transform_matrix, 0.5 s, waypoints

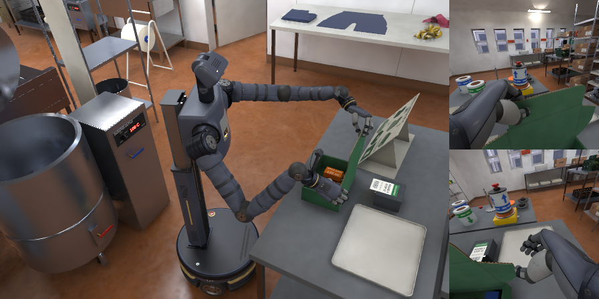R 635 -265 1054, 44 55 -72, 76 -65 -3, 32, tips 15 23 124, 21 70 126, 4 70 125, -12 71 122, -27 73 109. L 731 14 1132, 3 -67 -74, -88 34 -34, 0, tips 16 -42 124, 22 -56 126, 4 -53 124, -13 -51 122, -28 -52 110. Base. Camera 445 -1296 2104, -19 75 -63, 98 19 -8
right matrix: 0.478 0.763 0.436 0.635 0.533 -0.646 0.546 -0.265 0.698 -0.029 -0.715 1.054; gripper: 0.032; thumb: 0.015 0.023 0.124; index: 0.021 0.070 0.126; middle: 0.004 0.070 0.125; ring: -0.012 0.071 0.122; little: -0.027 0.073 0.109
left matrix: -0.476 -0.879 0.031 0.731 -0.663 0.336 -0.669 0.014 0.577 -0.339 -0.743 1.132; gripper: 0.000; thumb: 0.016 -0.042 0.124; index: 0.022 -0.056 0.126; middle: 0.004 -0.053 0.124; ring: -0.013 -0.051 0.122; little: -0.028 -0.052 0.110
base: 0.000 0.000 0.000

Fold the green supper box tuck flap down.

right index: 0.021 0.069 0.125; ring: -0.013 0.072 0.122; little: -0.027 0.072 0.109
left matrix: -0.602 -0.775 0.192 0.720 -0.616 0.297 -0.730 0.018 0.509 -0.558 -0.656 1.126; thumb: 0.019 -0.067 0.112; index: 0.020 -0.039 0.118; middle: 0.004 -0.047 0.122; ring: -0.012 -0.045 0.119
